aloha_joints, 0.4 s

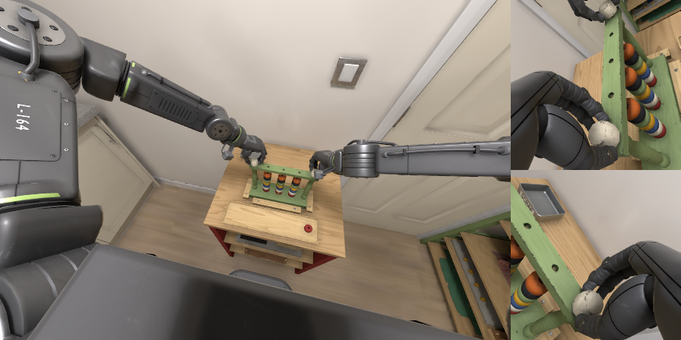R joints 109 42 -128 123 45 -48 83, 481 -113 1008, 0 0 -100, 94 34 0, 21, tips 13 22 104, 21 56 106, 5 56 105, -8 34 48, -18 34 43. L joints 119 33 -145 111 107 -11 -5, 486 94 1007, 1 1 -100, -46 89 1, 21, tips 12 -21 105, 20 -55 106, 5 -54 105, -8 -34 48, -18 -34 43. Torso joints 807. Base. Head 12 54. Camera 125 14 1468, 57 12 -81, 21 -98 0
[2.076, 0.573, -2.528, 1.933, 1.869, -0.192, -0.087, 0.26, 0.012, -0.021, 0.105, 0.020, -0.055, 0.106, 0.005, -0.054, 0.105, -0.008, -0.034, 0.048, -0.018, -0.034, 0.043, 1.894, 0.732, -2.240, 2.152, 0.781, -0.842, 1.453, 0.26, 0.013, 0.022, 0.104, 0.021, 0.056, 0.106, 0.005, 0.056, 0.105, -0.008, 0.034, 0.048, -0.018, 0.034, 0.043, 0.807, 0.000, 0.000, 0.000, 0.210, 0.944]

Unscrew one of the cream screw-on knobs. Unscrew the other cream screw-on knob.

[1.989, 0.664, -2.379, 2.031, 1.037, -0.423, 0.901, 0.08, 0.015, -0.034, 0.101, 0.019, -0.047, 0.104, 0.006, -0.050, 0.104, -0.008, -0.035, 0.047, -0.018, -0.035, 0.043, 1.859, 0.812, -2.208, 2.098, 0.925, -0.641, 1.009, 0.08, 0.013, 0.036, 0.101, 0.019, 0.047, 0.103, 0.005, 0.050, 0.103, -0.008, 0.035, 0.047, -0.018, 0.034, 0.043, 0.809, 0.000, 0.000, 0.000, 0.209, 0.944]
